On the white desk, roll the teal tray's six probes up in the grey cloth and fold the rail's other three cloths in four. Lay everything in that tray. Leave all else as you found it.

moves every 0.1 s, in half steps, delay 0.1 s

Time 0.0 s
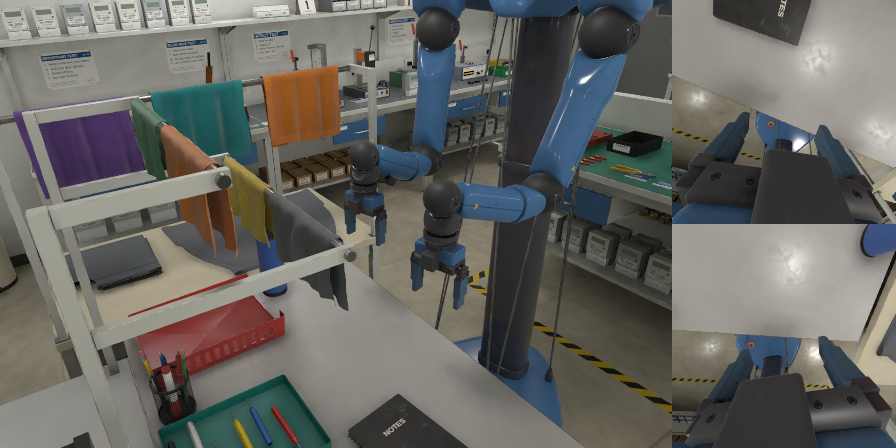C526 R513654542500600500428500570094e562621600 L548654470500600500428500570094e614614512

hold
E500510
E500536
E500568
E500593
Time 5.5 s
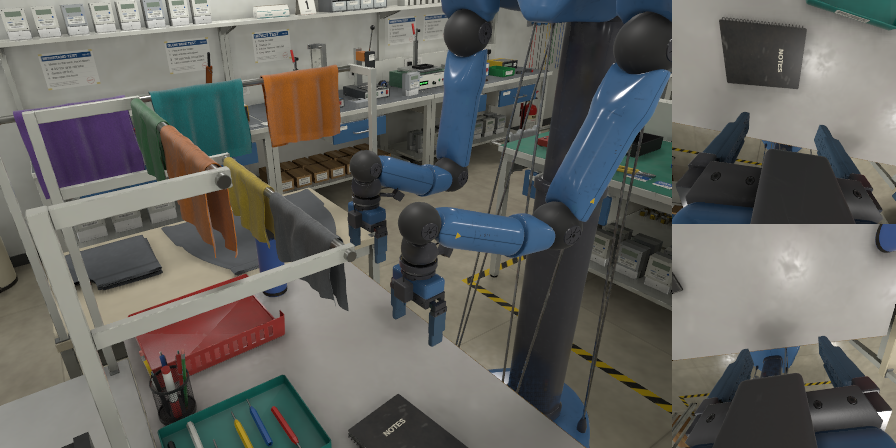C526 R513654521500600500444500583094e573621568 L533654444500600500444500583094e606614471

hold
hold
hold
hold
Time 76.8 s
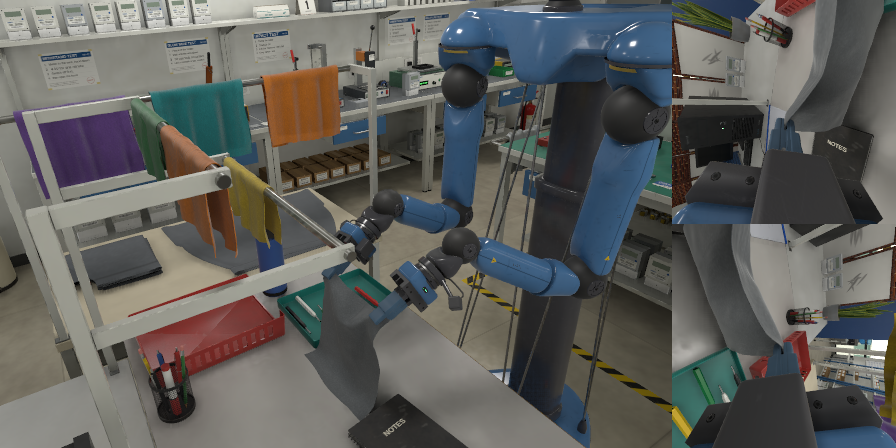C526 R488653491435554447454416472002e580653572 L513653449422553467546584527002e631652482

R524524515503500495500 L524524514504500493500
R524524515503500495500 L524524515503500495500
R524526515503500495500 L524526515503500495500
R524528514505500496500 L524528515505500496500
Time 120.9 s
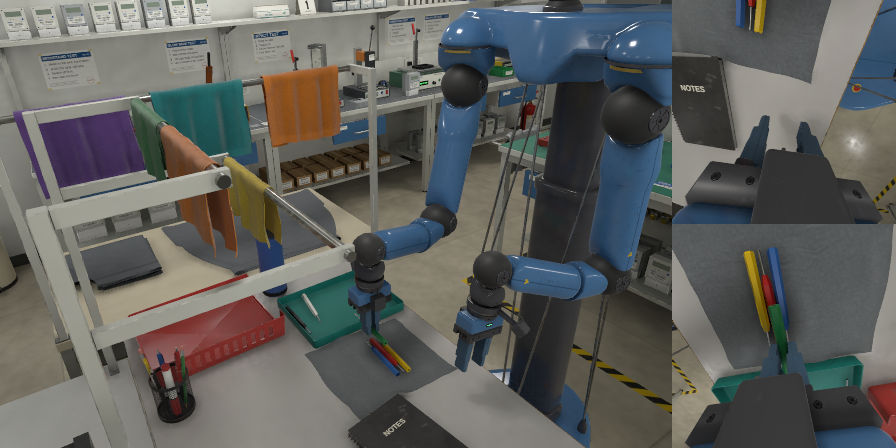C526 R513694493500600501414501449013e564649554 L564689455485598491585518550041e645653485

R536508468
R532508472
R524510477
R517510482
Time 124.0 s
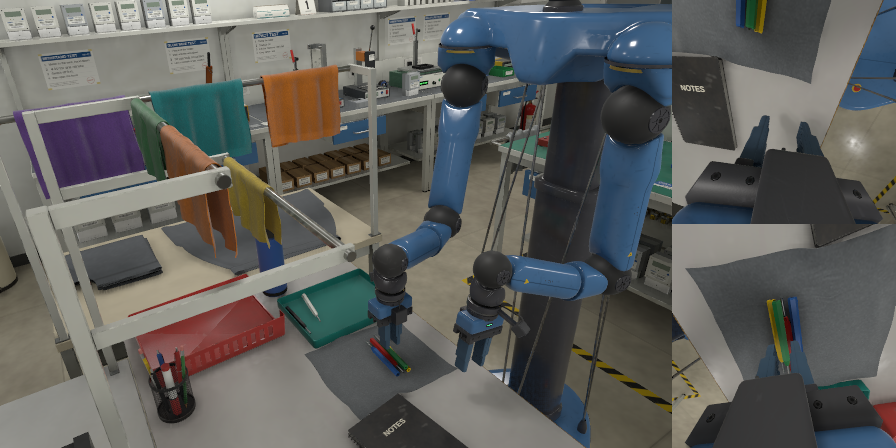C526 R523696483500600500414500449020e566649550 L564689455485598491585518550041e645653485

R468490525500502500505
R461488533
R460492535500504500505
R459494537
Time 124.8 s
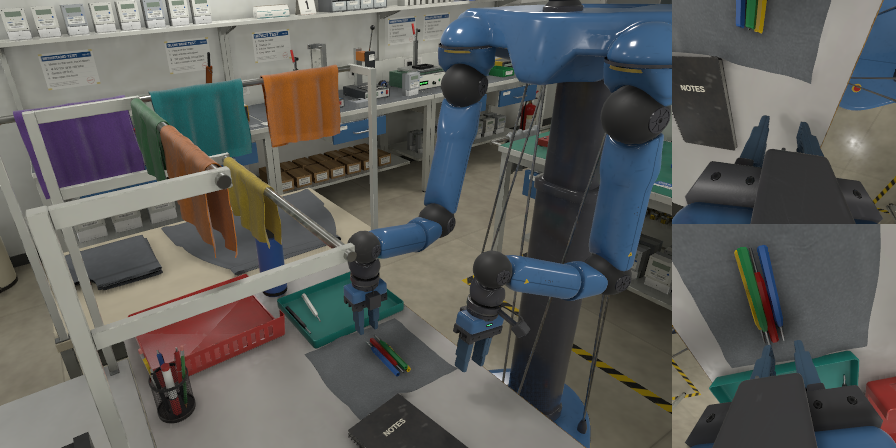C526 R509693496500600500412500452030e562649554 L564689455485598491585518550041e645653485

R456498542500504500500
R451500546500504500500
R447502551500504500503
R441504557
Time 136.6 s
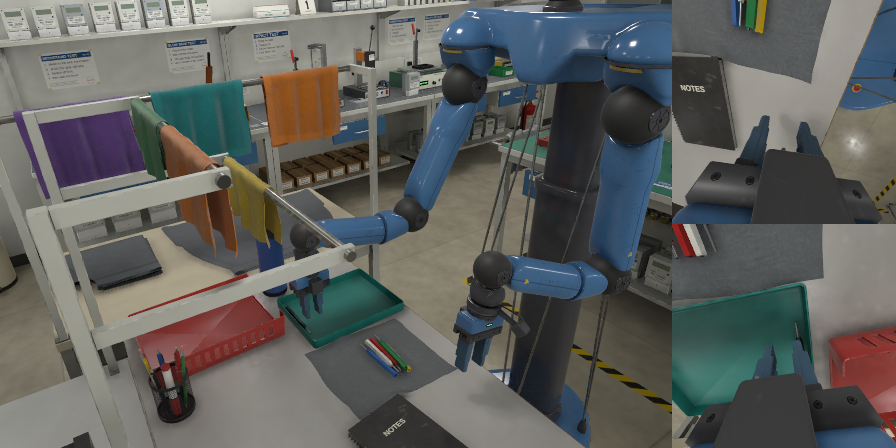C526 R474695515500600500415500448026e544643553 L564689455485598491585518550041e645653485

R469512526
hold
R498500503
hold
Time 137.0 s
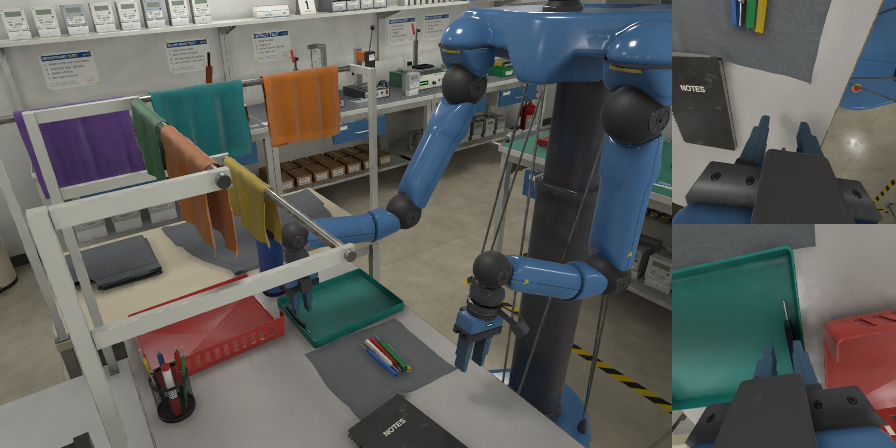C526 R467697521500600500415500447026e540641554 L564689455485598491585518550041e645653485

hold
R501508503
R501516507
R501518510498500499500
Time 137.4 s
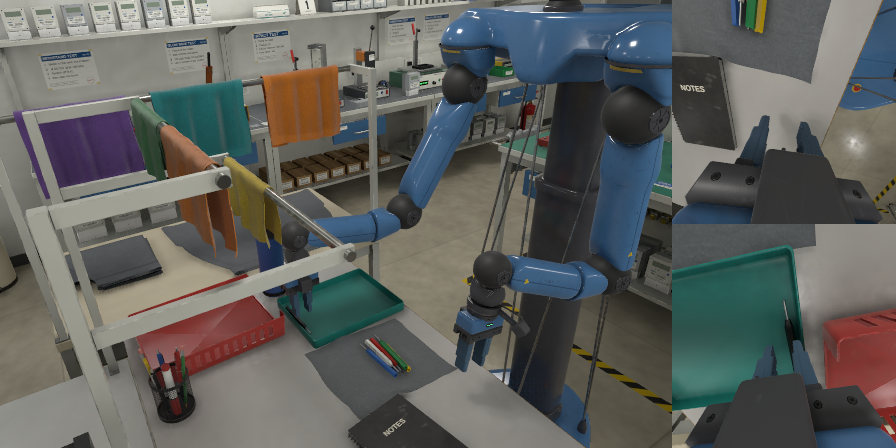C526 R467698521500600500415500447026e540641554 L564689455485598491585518550041e645653485

R501514507
R499510502499500502500
R500508500
R500506500
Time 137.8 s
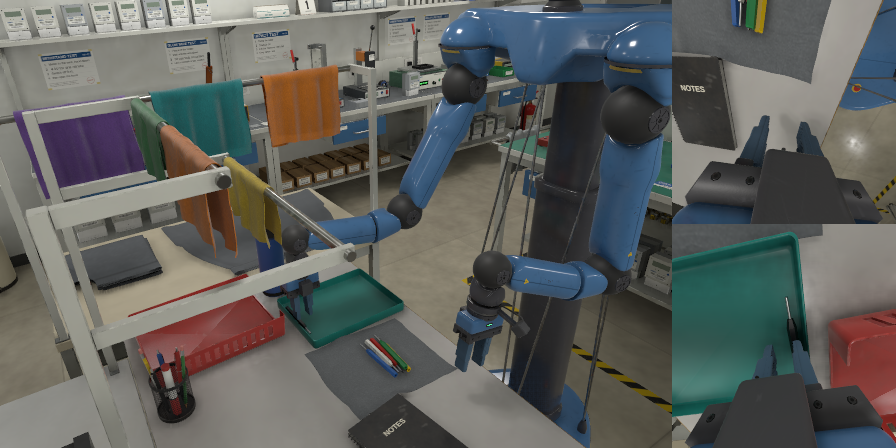C526 R467701522500600500415500447026e541642555 L564689455485598491585518550041e645653485

R500504500
hold
hold
R507504504
R514504508
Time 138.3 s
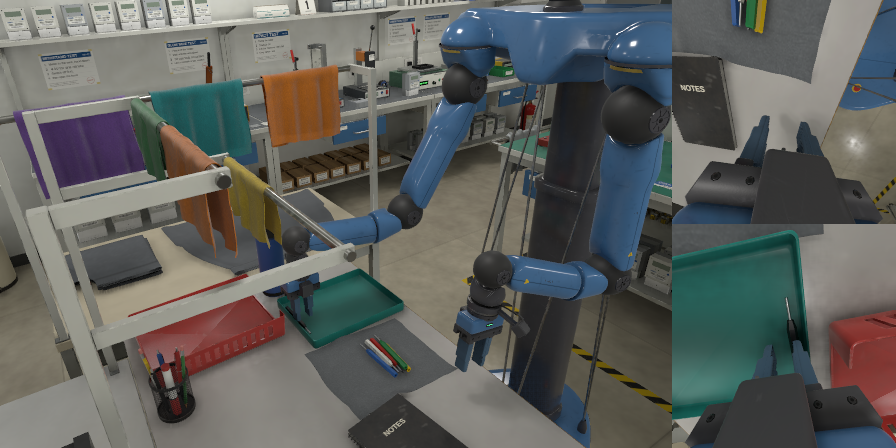C526 R467702522499600500415499447026e541642555 L564689455485598491585518550041e645653485

R517504511501500498500
R515504510
R511504509
R510506506
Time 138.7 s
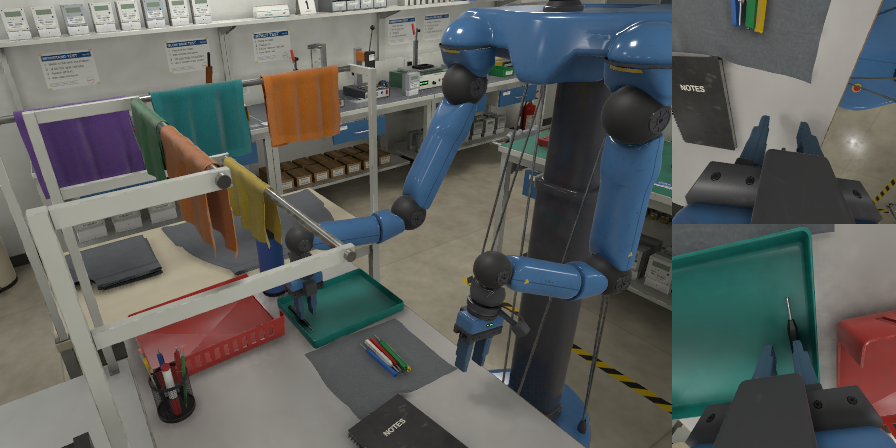C526 R470702524499600500415499447026e543644557 L564689455485598491585518550041e645653485

R509506505
R507504504
R503500502
R500494500
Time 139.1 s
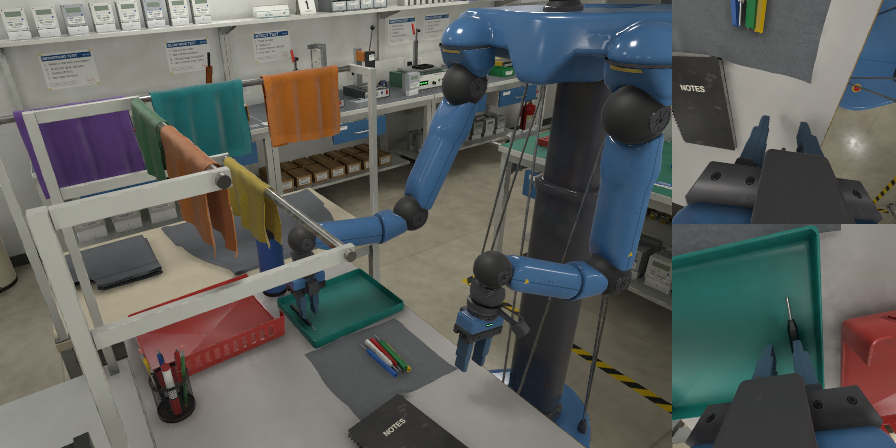C526 R471702525499600500415499447026e545644557 L564689455485598491585518550041e645653485

hold
hold
hold
R494498494
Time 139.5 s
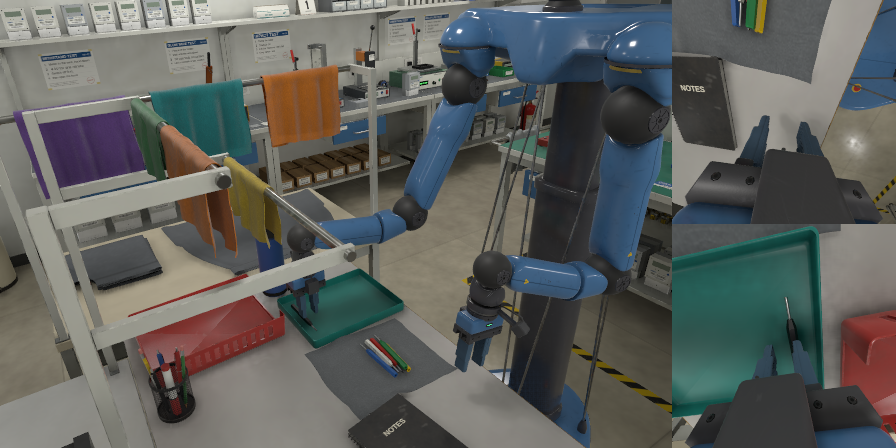C526 R471702525500600500415500447026e544644557 L564689455485598491585518550041e645653485

R490498490500500500497
R489498487
R490498490
R491498491
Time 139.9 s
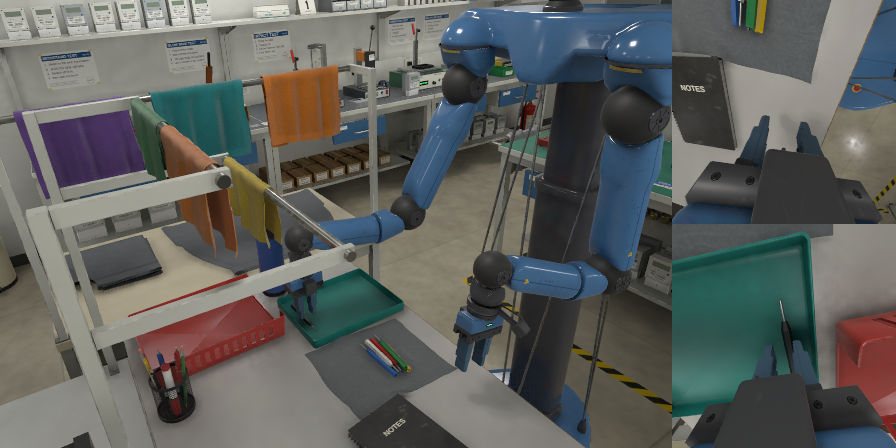C526 R470701523500600500415500447026e542643556 L564689455485598491585518550041e645653485

R496500495
R499502497
R500504500
R500506500
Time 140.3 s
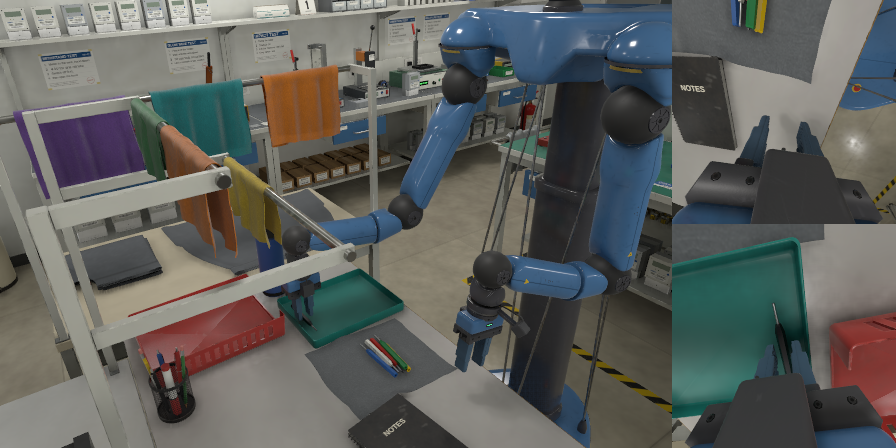C526 R468702521500600500415500447023e541642555 L564689455485598491585518550041e645653485

R500510500
R500512500
R500512500
R500508500
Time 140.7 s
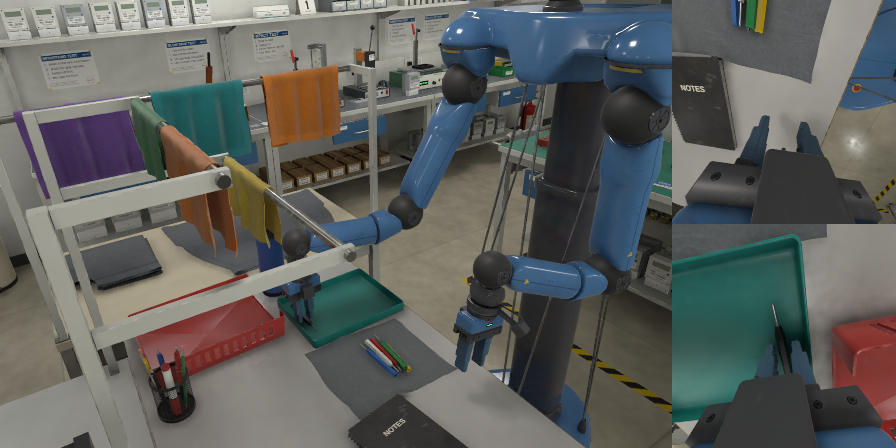C526 R468704521500600500415500447023e541642555 L564689455485598491585518550041e645653485

hold
hold
hold
R500500500501500498496
hold
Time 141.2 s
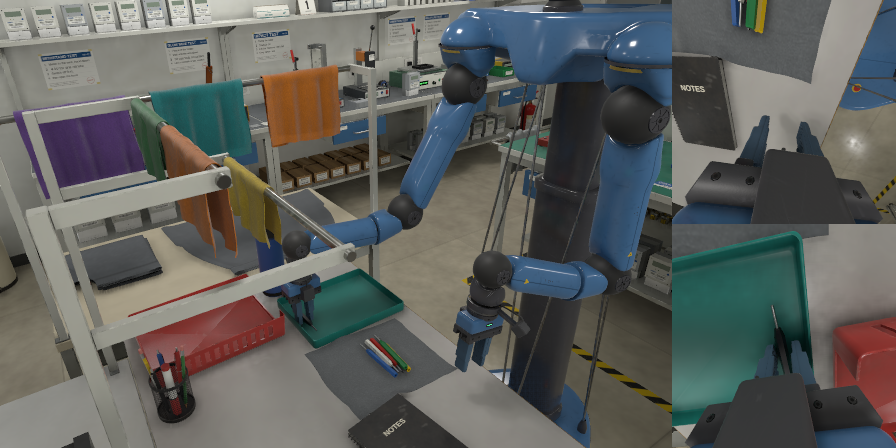C526 R468705521500600500415500447023e541642555 L564689455485598491585518550041e645653485

R500498500500500500500
hold
R500500500500500500496
R500500500
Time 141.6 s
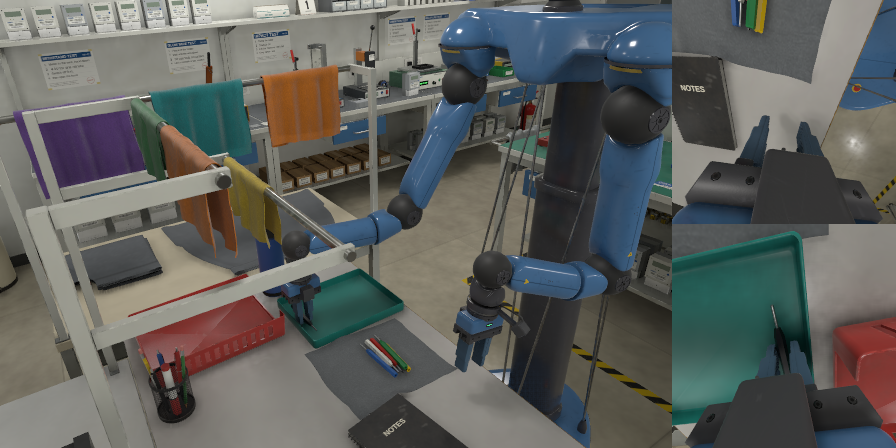C526 R468705521501600500415501447019e541642555 L564689455485598491585518550041e645653485

R500498500500500500496
hold
R502500501500500500496
hold
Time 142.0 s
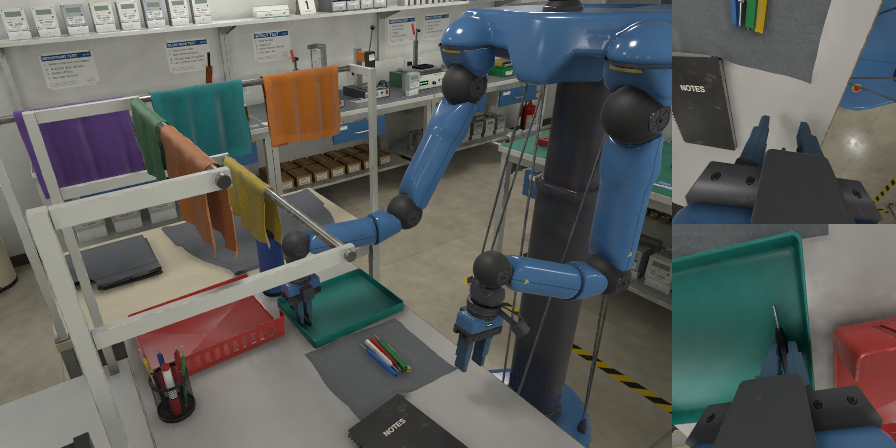C526 R468705521501600500415501447014e540642555 L564689455485598491585518550041e645653485

R500500500
hold
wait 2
R500486500
R500474500
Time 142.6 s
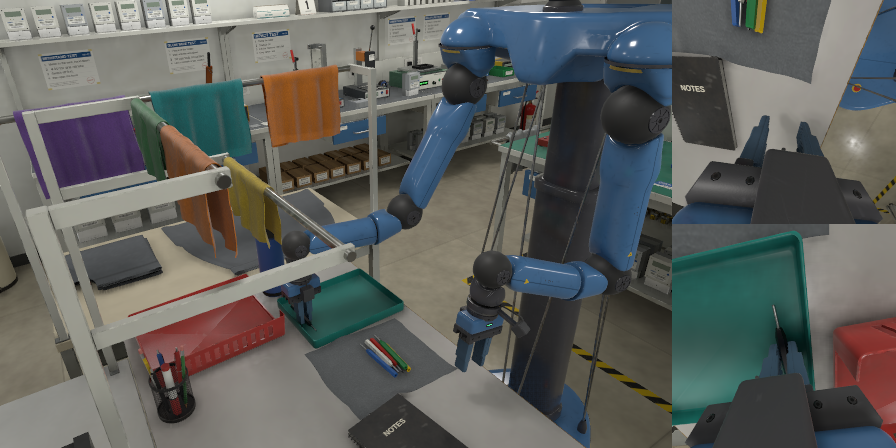C526 R468705521501600500415501447013e540642555 L564689455485598491585518550041e645653485

R503470499499500502500
R501474498
R501478498
R502482497
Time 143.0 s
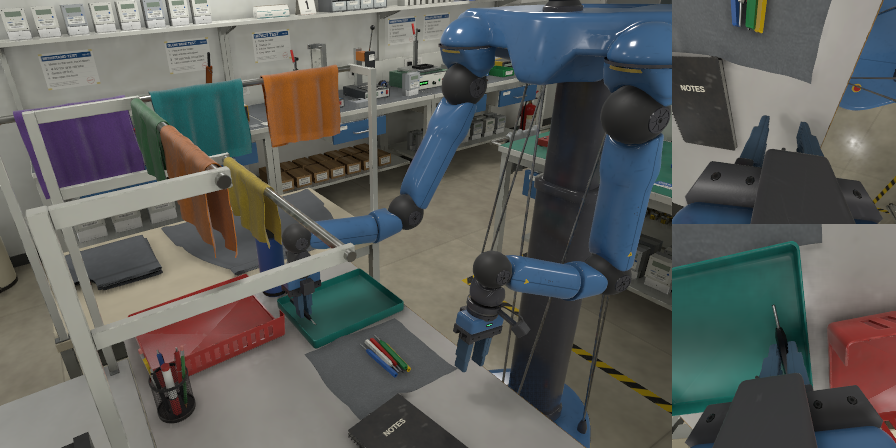C526 R468699521500600500415500447013e541642555 L564689455485598491585518550041e645653485

R508486493
R517488486
R529490477
R538492468
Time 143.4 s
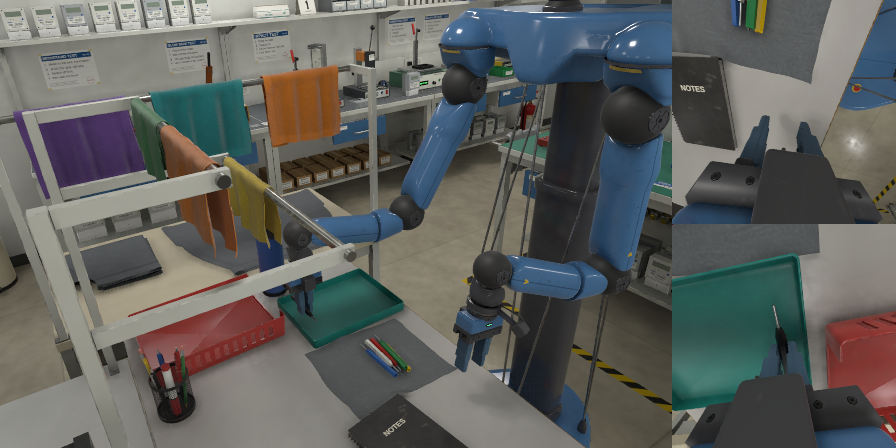C526 R470696519500600500415500447013e542643554 L564689455485598491585518550041e645653485

R547492460
R552492456500502500500
R556494453
R556494453
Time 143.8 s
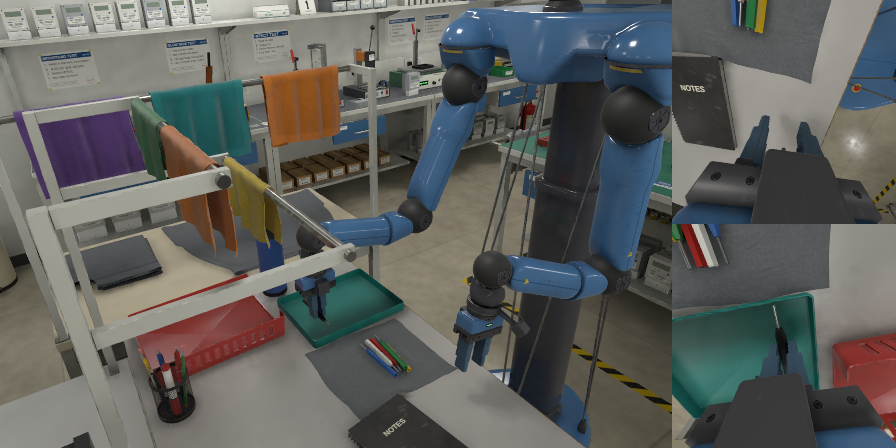C526 R480694511499600500415500447013e548645553 L564689455485598491585518550041e645653485

R555496455
R551498457
R550500459
R550502459
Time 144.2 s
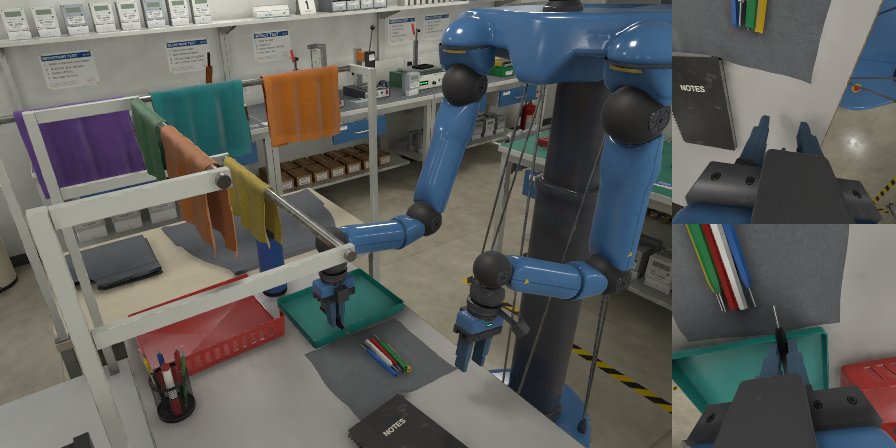C526 R492693501499600500415500447013e554646551 L564689455485598491585518550041e645653485

R553504458
R553504458
R553506458498502499500
R550508459
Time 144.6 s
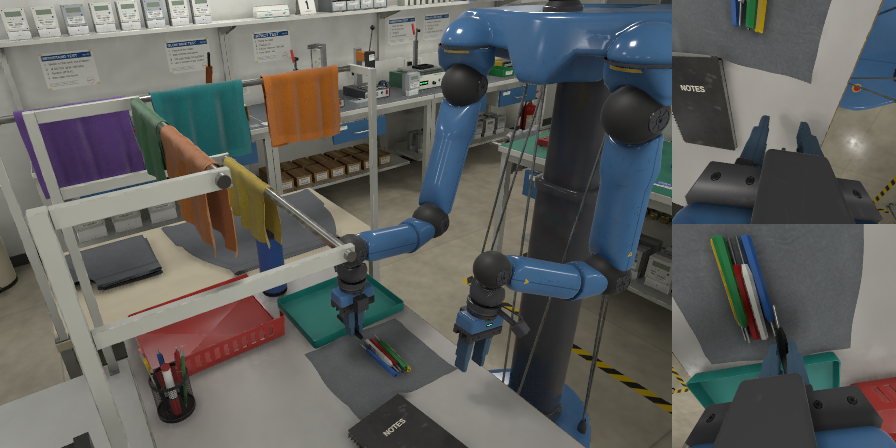C526 R503694492499600500415500448013e558647550 L564689455485598491585518550041e645653485

R546508462
R541508468
R532510475
R522510480
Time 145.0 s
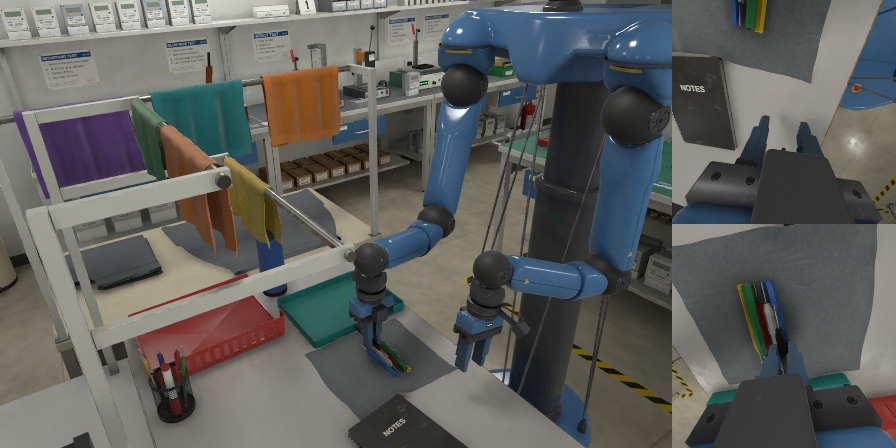C526 R513696484500600500414499448013e561647548 L564689455485598491585518550041e645653485

R512510486
R505510491
R504512493
R503512495
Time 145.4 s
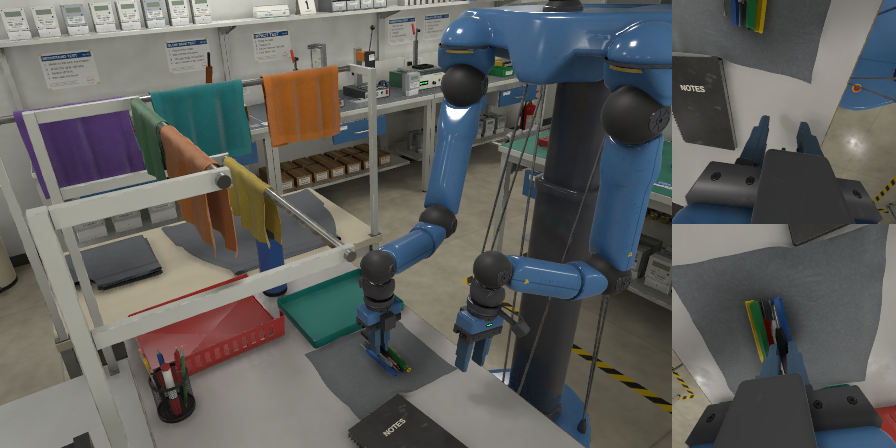C526 R517698480500600499414500448013e562647546 L564689455485598491585518550041e645653485

R502512497
R502514497
hold
R500502500
